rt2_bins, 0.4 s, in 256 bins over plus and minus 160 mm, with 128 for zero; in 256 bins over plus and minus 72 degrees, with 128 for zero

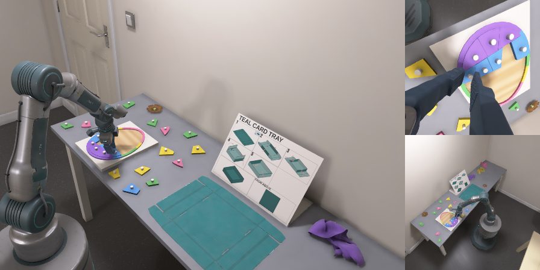R 543 64 826, 26 13 -96, 86 41 29, 18. Base. Camera -430 -756 1768, 76 29 -57, 39 -92 5

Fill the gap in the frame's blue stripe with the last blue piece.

0 84 68 123 128 127 180 205 128 128 128
